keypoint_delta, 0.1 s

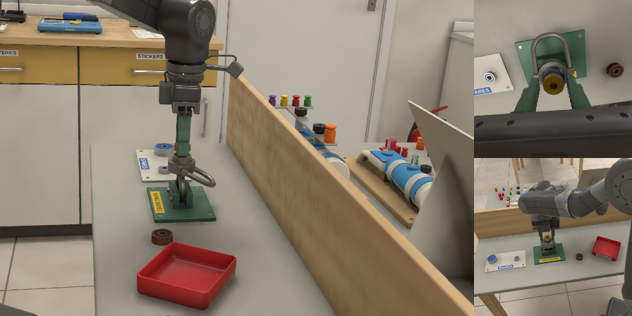R -73 374 1129, 0 100 0, 13 0 -99, 40. Camera 493, 2 33 94, 100 -7 0

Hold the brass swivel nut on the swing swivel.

R500500499490499499511499503
